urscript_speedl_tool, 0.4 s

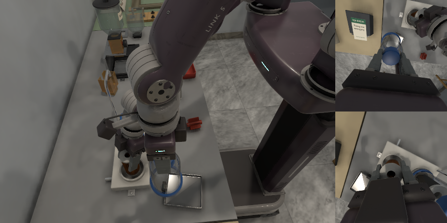R -157 601 318, -26 94 -22, -65 0 76, 52. L -28 402 219, 0 100 0, -4 0 100, 46. Base. Camera 709, -4 76 65, 100 5 0

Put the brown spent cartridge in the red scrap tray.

speedl(in_tool([0.027, 0.003, -0.179, 0.00, 0.00, 0.00]), a=5) # right
rq_move(141) # right
speedl(in_tool([0.000, 0.000, 0.000, 0.00, 0.00, 0.00]), a=5) # left
rq_move(157) # left
set_base([0.000, 0.000, 0.000])
